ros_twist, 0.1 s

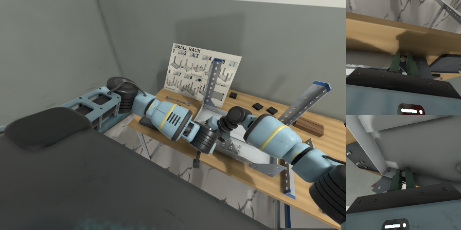R 494 66 25, -24 51 -83, -1 -85 -52, 12. L 459 70 21, 43 10 -90, 1 99 11, 18. Base. Head 28 49. Camera 133 37 575, 58 31 -75, 47 -88 0

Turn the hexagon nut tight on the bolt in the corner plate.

right_twist: {linear: {x: 0.000, y: 0.000, z: 0.000}, angular: {x: 0.00, y: 0.00, z: 0.00}}
right_gripper: {position: 0.000}
left_twist: {linear: {x: 0.003, y: 0.009, z: 0.005}, angular: {x: -1.71, y: 0.01, z: 0.00}}
left_gripper: {position: 0.018}
cmd_vel: {linear: {x: 0.000, y: 0.000}, angular: {z: 0.00}}
head: {pan: 0.00, tilt: 0.00}
